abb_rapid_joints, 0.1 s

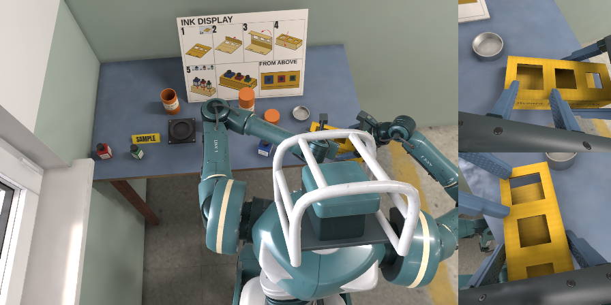R joints 49 50 -50 117 -94 74 -27, 415 -105 22, 8 59 -81, 99 -13 0, 90. L joints 82 18 -88 127 -137 94 88, 398 -27 62, 62 -20 -76, -31 -95 0, 48. Torso joints 246. Base. Camera -170 132 1094, 41 11 -90, 18 -98 -4
T_ROB_R: MoveAbsJ [49.2,49.8,-50.5,117.3,-94.1,73.6,-27.0], vmax, fine, tool0;
T_ROB_R: g_MoveTo 89.7;
T_ROB_L: MoveAbsJ [82.4,17.5,-88.2,127.0,-136.6,93.8,88.2], vmax, fine, tool0;
T_ROB_L: g_MoveTo 47.9;
Set_torso [246.1];
Set_base [0.0,0.0,0.0];

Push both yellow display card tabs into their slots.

T_ROB_R: MoveAbsJ [49.0,50.0,-50.5,117.7,-94.0,73.5,-26.8], vmax, fine, tool0;
T_ROB_R: g_MoveTo 89.3;
T_ROB_L: MoveAbsJ [82.7,17.5,-87.6,126.9,-135.6,94.1,88.0], vmax, fine, tool0;
Set_base [-0.1,0.0,0.0];
